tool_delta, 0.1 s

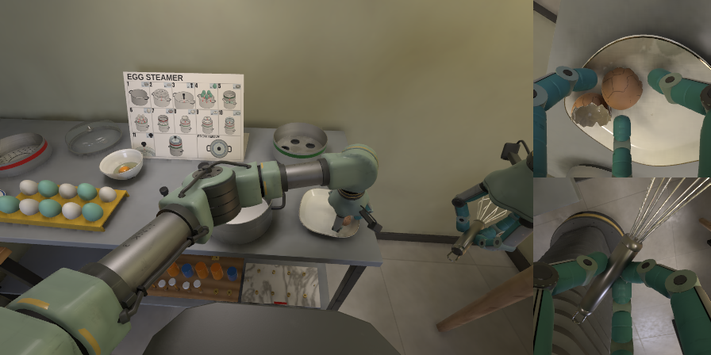R 364 351 219, 0 100 0, 64 0 -77, 9, tips 0 -23 147, 5 4 144, -8 4 144. L 216 535 393, 18 96 21, -54 27 -80, 51, tips 0 34 146, 29 -16 146, -29 -17 146. Base. Head 4 44. Camera 567, 0 70 72, 100 0 0

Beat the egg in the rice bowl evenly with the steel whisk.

R500500500500500500491t500524487i493482491m503487494 L500499496500500500501t500500500i500500500m499499500 B500500500
